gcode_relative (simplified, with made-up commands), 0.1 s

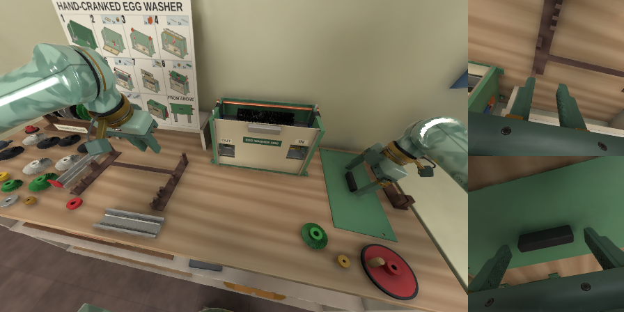R 585 -319 33, 2 34 -94, -100 6 0, 101. L 466 300 172, 28 0 -96, -1 100 0, 31. Base. Head 11 45. Camera 200 15 455, 69 13 -71, 19 -98 0

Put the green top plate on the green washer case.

T1 G91 G1 X0.2 Y0.0 Z-3.6
